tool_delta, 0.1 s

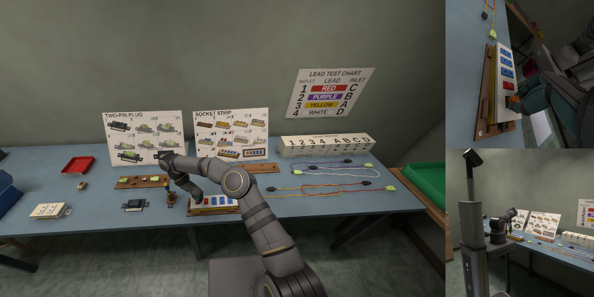R -110 660 380, 3 100 -7, 83 -6 -56, 6, tips 14 26 105, 14 50 106, 6 38 53. Base. Camera 724, 0 68 73, 100 0 0

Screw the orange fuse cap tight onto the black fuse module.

R500500501500500500494t501510498i502491496m500500500 B500500500
